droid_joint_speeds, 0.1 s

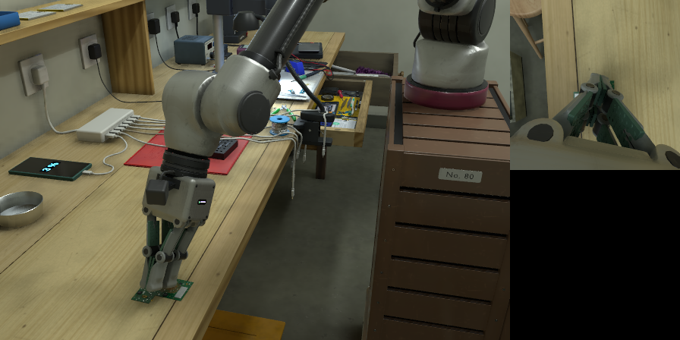R joints -63 59 71 8 24 166, 672 608 33, 15 41 -90, 94 -33 0, 0. Camera 398 1117 469, 23 -87 -44, -97 -25 -2

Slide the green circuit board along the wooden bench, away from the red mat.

[-0.01, -0.36, 0.21, -0.08, 0.15, 0.08, 0.64]
